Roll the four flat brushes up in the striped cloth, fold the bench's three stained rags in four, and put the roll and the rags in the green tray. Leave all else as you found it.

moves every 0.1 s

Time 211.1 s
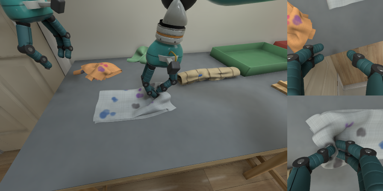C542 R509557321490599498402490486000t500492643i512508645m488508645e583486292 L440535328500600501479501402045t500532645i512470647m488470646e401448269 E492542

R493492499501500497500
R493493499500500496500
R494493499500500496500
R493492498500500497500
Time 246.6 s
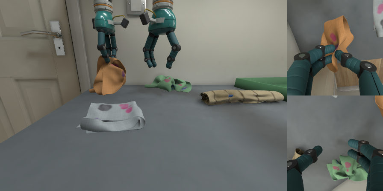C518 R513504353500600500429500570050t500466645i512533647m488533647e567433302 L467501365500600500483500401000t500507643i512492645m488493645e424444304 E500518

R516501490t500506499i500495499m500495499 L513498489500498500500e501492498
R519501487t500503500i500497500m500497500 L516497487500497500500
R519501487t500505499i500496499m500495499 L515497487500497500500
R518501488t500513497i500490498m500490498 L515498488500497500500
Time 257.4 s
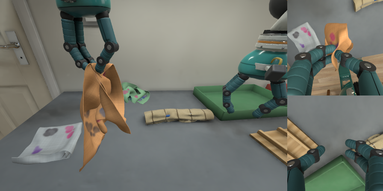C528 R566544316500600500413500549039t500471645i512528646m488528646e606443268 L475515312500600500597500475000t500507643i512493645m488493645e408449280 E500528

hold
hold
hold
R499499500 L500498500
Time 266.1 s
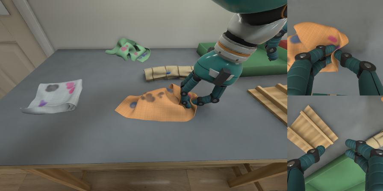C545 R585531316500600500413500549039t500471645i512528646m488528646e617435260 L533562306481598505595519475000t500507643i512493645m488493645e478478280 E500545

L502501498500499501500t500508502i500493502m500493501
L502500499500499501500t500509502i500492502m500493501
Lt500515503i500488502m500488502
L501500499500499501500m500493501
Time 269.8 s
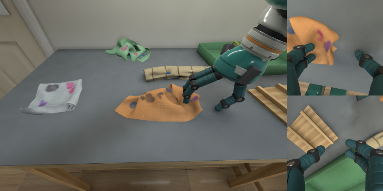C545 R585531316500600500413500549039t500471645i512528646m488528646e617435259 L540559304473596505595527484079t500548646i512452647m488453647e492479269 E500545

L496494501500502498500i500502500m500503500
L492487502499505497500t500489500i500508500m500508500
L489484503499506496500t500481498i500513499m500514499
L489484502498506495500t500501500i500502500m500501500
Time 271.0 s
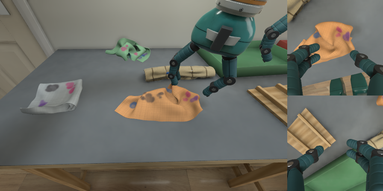C545 R581532315499600500413499549045t500469645i512530646m488530646e616435260 L528545305488599506586514450058t500538646i512463647m488463647e465465287 E500545

R488504497 L489500500500518500500t500497500i500503500m500503500
R487504497500499501500 L488500500500518500500t500489498i500508499m500508499
R487504497500499501500 L488500500499518500500t500496499i500503499m500503499
R488504497501499501500 L489500500499518500500t500501500i500501500m500501500
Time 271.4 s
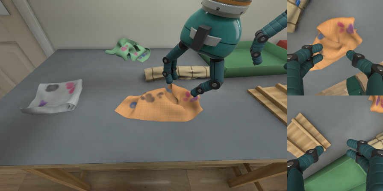C545 R575534314498600501412498547045t500468645i512530646m488530646e615436262 L523545305490599509569513429043t500529645i512469646m488469646e458464289 E500545

R488503497501499501500e495498504 L489500499499518501500
R488503497500499501500 L489500499499518501500t500504501
R488503497500499501500 L489500500499518500500i500499500
R488504497500499501500 L488501500499518500500
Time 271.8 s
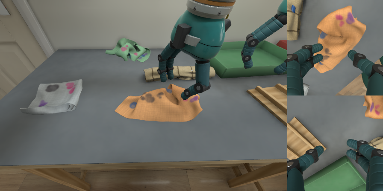C545 R570536313497600502411496546045t500468645i512530646m488530646e613436264 L518545305492599510546512412049t500534646i512468647m488468646e452463290 E500545

R488504497501499501500 L488500500500517500500
R488504497501499501500 L489500499500517500500
R488503497500499501500 L489500499499518500500
R487503497500499501500 L488500500499518500500
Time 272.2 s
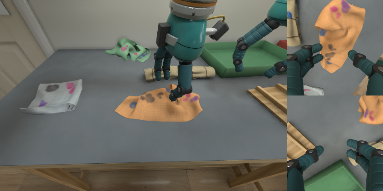C545 R565537312495600502410495544045t500468645i512530646m488530646e611436266 L513545305495599511521512403050t500534646i512467647m488468646e446462291 E500545

R487504497500499501500 L488500500499518500500
R488504497501499501500 L489500500499518500500
R488503497501499501500 L489500500500518500500
R488503497500499501500e493498505 L489500499500518500500
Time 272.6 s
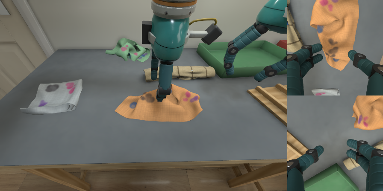C545 R559539310494600503410493543045t500468645i512530646m488530646e609437268 L508545305498599511494511401050t500534646i512467647m488468646e439461291 E500545

R488503497500499501500 L488500500499517500500
R488503498501499501500 L488500500499517500500
R488504497500499501500 L489501499499518500500
R488504497500499501500 L489500500499518501500
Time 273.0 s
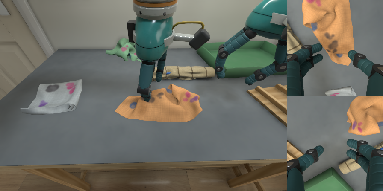C545 R554540309492600503409492541045t500468645i512530646m488530646e606437270 L503545304501600510467510406050t500534646i512467647m488468646e433460291 E500545

R488504497501499501500 L488500500499518501500
R488503497501499501500 L488500500500518500500
R487503497500499501500 L488500500500518500500
R487503497500499501500 L489500499499518500500
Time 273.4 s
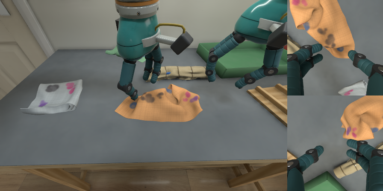C545 R548542308491600504409490540045t500468645i512530646m488530646e603438273 L498545304503600508443509419050t500534646i512467647m488468646e427459290 E500545

R488504497500499501500 L489500500499517500500
R488504497501499501500 L489500500499518500500e489495499
R488504498501499501500e492499506 L489500500500518500500
R488503497500499501500 L489500500500518500500
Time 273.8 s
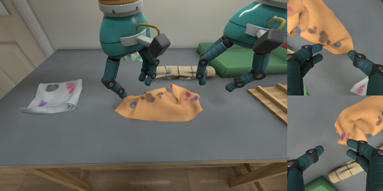C545 R543543307489599505408488539045t500468645i512530646m488530646e600438275 L493545304506600506423508437050t500534646i512467647m488468646e422457289 E500545

R488502497500499501500 L488499500499518500500
R488504497500499501500 L488501499499518501500
R488504497501499501500 L489501500500518501500
R489503498501499501500 L490500501499516500500
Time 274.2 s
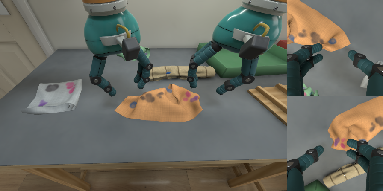C545 R537545306488599505408487537045t500468645i512530646m488530646e597439277 L488545304506600504408507461050t500534646i512467647m488468646e417457288 E500545

R493502498 L493500500499510500500
hold
R500500500 L500500500
hold
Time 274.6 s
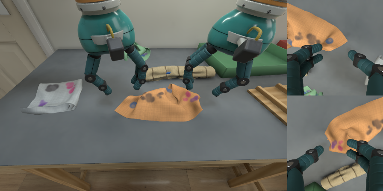C545 R536545305487599505408486537045t500468645i512530646m488530646e596440278 L486545304507600502405507469050t500534646i512467647m488468646e415457287 E500545

R499500500500500501500t500496500i500504500m500504500
R496504499501499502500t500487500i500512500m500512500
R492508498501498503500t500488500i500512500m500512500
R490509498501498504500
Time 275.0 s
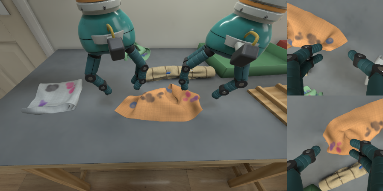C545 R534547305485599506408484535062t500459646i512539647m488539647e596441279 L486545304507600502405507469050t500534646i512467647m488468646e415457287 E500545

R490509498502498505500
R490509497502498505500
R490509497501498504500
R490509498501497504500e496506503
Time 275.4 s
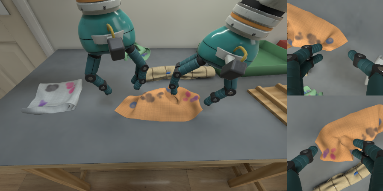C545 R529551304478597507408477532069t500456645i512543646m488543646e595445280 L486545304507600502405507469050t500534646i512467647m488468646e415457287 E500545

R490509498502498504500
R494508499501499503500
R497508499
R498508501
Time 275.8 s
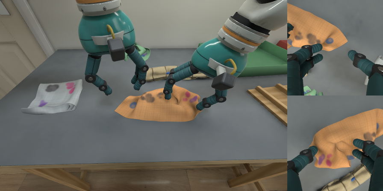C545 R526555303474596508408473529069t500456645i512543646m488543646e594448281 L486545304507600502405507469050t500534646i512467647m488468646e415457287 E500545

R498508501
R499507501
R499507500
R499508500
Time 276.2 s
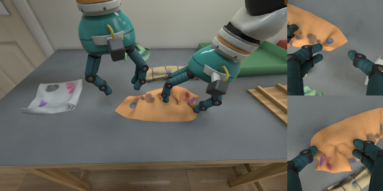C545 R525558303474596508408473529069t500456645i512543646m488543646e593451282 L486545304507600502405507469050t500534646i512467647m488468646e415457287 E500545

R499507500
R502504500
R505504499
R507504499
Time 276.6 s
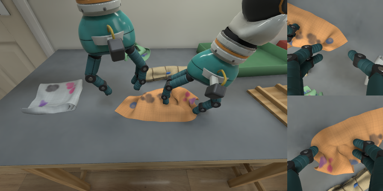C545 R526559303474596508408473529067t500458645i512543646m488543646e593451282 L486545304507600502405507469050t500534646i512467647m488468646e415457287 E500545

R508503499t500497501
R509502499t500495501
R509502499t500493501
R509502499t500491501
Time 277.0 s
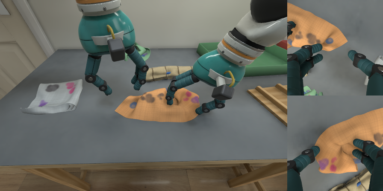C545 R529559303474596508408473529065t500461645i512543646m488543646e596451281 L486545304507600502405507469050t500534646i512467647m488468646e415457287 E500545

R509502499
R509503499t500490500
R510503499t500490500
R510503499t500489500
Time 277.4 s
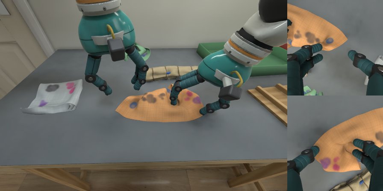C545 R531559303474596508408473529066t500459645i512543646m488543646e598451280 L486545304507600502405507469050t500534646i512467647m488468647e416457287 E500545

R509503499t500489500
R507503499t500489500
Rt500489500
R504503499t500489500
Rt500488500
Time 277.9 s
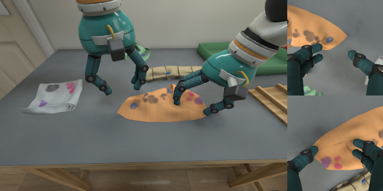C545 R533559303474596508408472529069t500457645i512543646m488543646e599451279 L486545304507600502405507469050t500534646i512467647m488468647e416457287 E500545

hold
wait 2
R507504498500501500500t500495500i500498500m500498500
R510504498500502500500t500504500i500495500m500495500e504499498
R512504498t500512499i500490499m500490499
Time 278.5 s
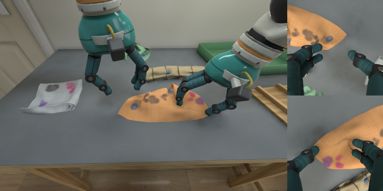C545 R535559302474596509409473530061t500462645i512540646m488540646e600450278 L486545304507600502405507469050t500534646i512467647m488468646e415457287 E500545

R511503499500502500500t500514498i500487499m500487499
R510501500500502500500t500509499
R509500500500502500500t500492501i500504501m500504501
R508500499500502499500t500486502i500510501m500510501
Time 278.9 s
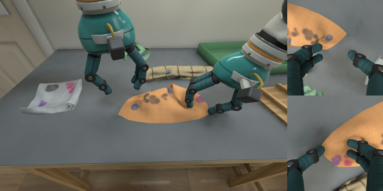C545 R539560302475596509410473533048t500468645i512533646m488533646e602450277 L486545304507600502405507469050t500534646i512467647m488468646e415457287 E500545

R507500499500502499500
hold
Rt500494500
R500500500t500494500 L500500500
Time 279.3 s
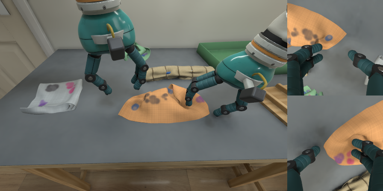C545 R540559302475596510410474534063t500461645i512541647m488540647e603449276 L486545304507600502405507469050t500534646i512467647m488468646e415457287 E500545

Rt500493500
Rt500494500
hold
hold
R501499499500496499500t500500501i500497500m500497500 L503503496500498499500t500497500i500502500m500502500
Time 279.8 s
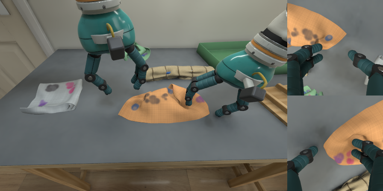C545 R540559302476597510410474534067t500457645i512541647m488541647e603449276 L486545304507600502405507468050t500534646i512467647m488468646e415457287 E500545

R502497497499493497500t500510501i500490500m500490500 L507506493500496499500
R501496497499492496500t500504500i500498500m500498500 L508508491501495499500t500490498i500507499m500507499
R500496497499491496500t500512498i500493499m500493499 L507508490501496498500t500498500i500501500m500501500
R501496496498491496500t500504500i500495500m500496500 L507508490500496498500t500490498i500508499m500507499
